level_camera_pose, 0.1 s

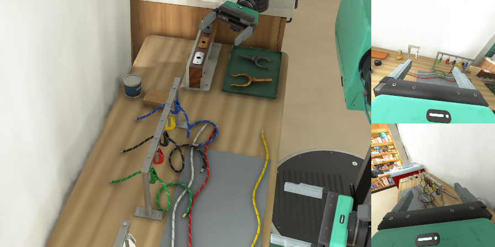R 102 776 1151, -59 7 -80, -81 -1 59, 110. L 195 780 541, -93 11 35, 34 -10 93, 110. Base. Camera 1031, 0 70 71, 100 0 0
R525694538441507420419499559110 L549695385407511535534490593110 B500500500

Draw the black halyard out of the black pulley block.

R526694538441507420419499559110 L549695385407510535534490593110 B449500500
